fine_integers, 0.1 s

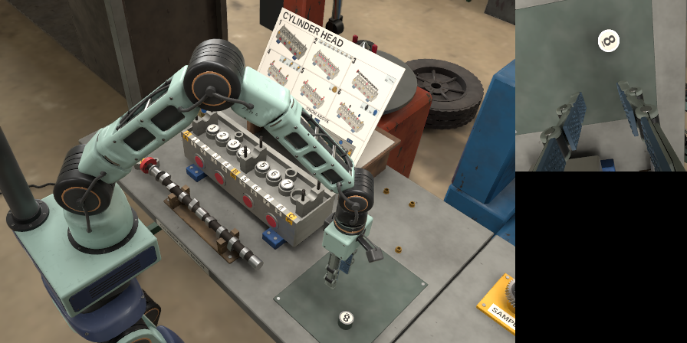R 398 -370 131, 0 1 -100, -99 -12 0, 44. Base. Camera -175 -737 1120, 47 53 -71, 75 -66 0
39760,-37000,13093,-23521,20759,80,4390,0,0,0

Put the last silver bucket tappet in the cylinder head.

38513,-40695,10193,-24057,20137,-55,4390,-2,5,2
